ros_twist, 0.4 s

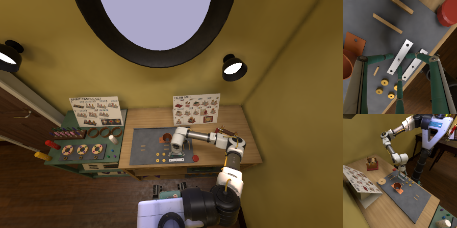R 387 -77 24, 0 0 -100, -100 5 0, 40, tips 0 -28 199, 22 13 198, -22 13 198. Base. Camera 45 -13 1185, 54 -4 -84, -8 -100 0

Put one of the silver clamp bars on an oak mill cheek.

twist: {linear: {x: 0.001, y: 0.000, z: 0.000}, angular: {x: 0.00, y: 0.00, z: 0.00}}
gripper: {position: 0.050}
thumb: {thumb_x: 0.000, thumb_y: -0.023, thumb_z: 0.007}
index: {index_x: 0.030, index_y: 0.019, index_z: 0.009}
middle: {middle_x: -0.029, middle_y: 0.017, middle_z: 0.009}
cmd_vel: {linear: {x: 0.000, y: 0.000}, angular: {z: 0.000}}
